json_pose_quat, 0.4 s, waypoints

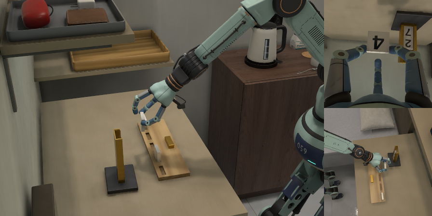R 646 -208 1005, 66 -26 -70, 58 78 25, 42, tips 0 -35 147, 28 19 146, -15 9 142. Camera 1110 960 1729, -37 -79 -49, -90 43 -1
{"arm": {"position": [0.646, -0.208, 1.005], "rotation": [0.386, 0.334, 0.860, -0.004], "gripper": 0.042, "thumb": [0.000, -0.035, 0.147], "index": [0.028, 0.019, 0.146], "middle": [-0.015, 0.009, 0.142]}}

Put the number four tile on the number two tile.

{"arm": {"position": [0.700, -0.171, 1.067], "rotation": [0.381, 0.361, 0.851, -0.020], "gripper": 0.026, "thumb": [0.000, -0.019, 0.141], "index": [0.013, 0.002, 0.139], "middle": [-0.011, 0.006, 0.140]}}
